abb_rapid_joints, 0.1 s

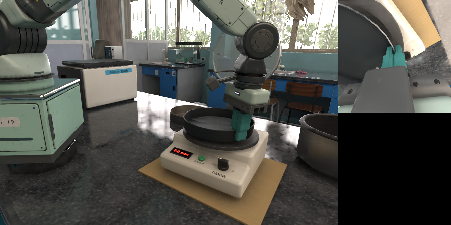R joints 24 58 17 74 -14 53 -25, 572 -158 144, -3 7 -100, 34 -94 -7, 5. Camera 368 -636 355, 6 95 -31, 100 -6 1
MoveAbsJ [23.6,58.0,17.3,74.1,-14.1,52.7,-24.7], vmax, fine, tool0;
g_MoveTo 5.4;

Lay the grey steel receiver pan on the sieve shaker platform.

MoveAbsJ [23.6,59.5,17.3,72.6,-14.1,52.5,-25.1], vmax, fine, tool0;
g_MoveTo 0.0;
